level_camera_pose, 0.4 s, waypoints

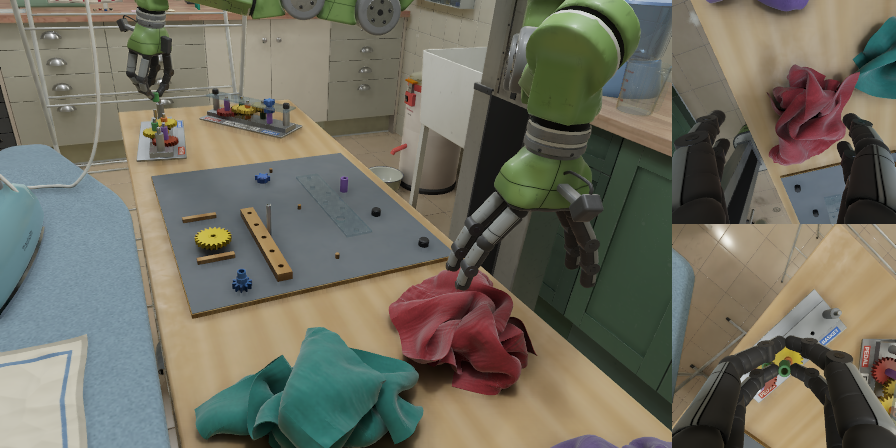R -418 334 1180, -19 98 9, 42 0 91, 0, tips 18 -5 146, 18 8 146, -18 13 146, -18 -13 146. L 231 332 493, 0 100 0, -100 0 -9, 126, tips 18 74 147, 18 -74 147, -18 -74 147, -18 74 147. Base. Camera 454, 2 49 87, 100 -4 0
R396583545481598509542500591000t500500500i500500500m500500500r500500500 L558583373500600500400500491126t500500500i500500500m500500500r500500500 B500500500

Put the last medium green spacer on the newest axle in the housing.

R392588553483598512555500584000t500503499i500497498m500495498r500506498
